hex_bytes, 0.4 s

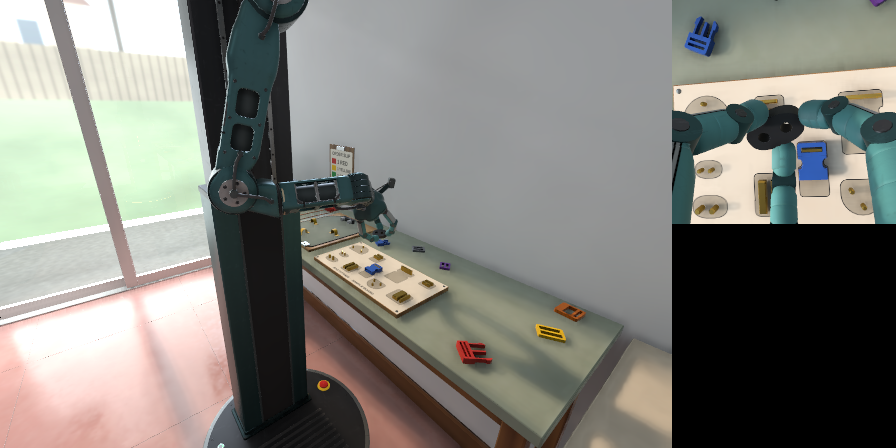R 134 343 822, 41 83 37, 10 37 -92, 27, tips 0 -22 152, 18 10 152, -20 11 153. Base. Camera 463, 0 36 93, 100 0 0

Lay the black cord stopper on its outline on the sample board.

800800800800800800EBF8008008008008008008007F380350C800801
